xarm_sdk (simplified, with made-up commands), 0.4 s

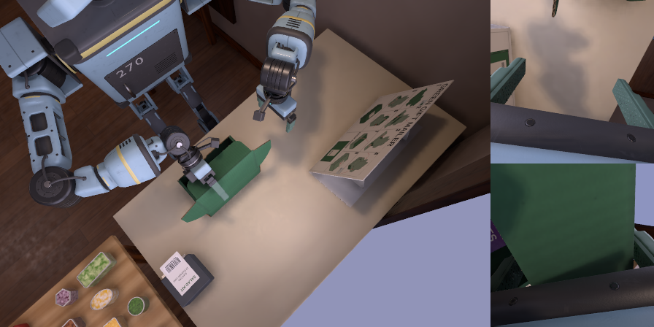R 533 -71 168, 63 5 -78, 77 5 63, 110. L 490 205 241, 0 -1 -100, -100 -7 1, 110. Base. Camera 805 -74 1049, -30 13 -95, 62 78 -9
right.set_servo_cartesian([533.2, -70.8, 168.4, 140.9, -0.2, 93.9])
right.set_gripper_position(848)
left.set_servo_cartesian([489.6, 205.2, 240.7, 179.7, -0.7, -86.0])
left.set_gripper_position(848)
base.move(0.0, 0.0, 0.0)

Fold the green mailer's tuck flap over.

right.set_servo_cartesian([524.6, -72.1, 179.2, 149.9, 0.4, 93.9])
left.set_servo_cartesian([490.9, 204.6, 240.3, 179.7, -0.9, -86.0])
base.move(0.2, -0.1, 0.0)
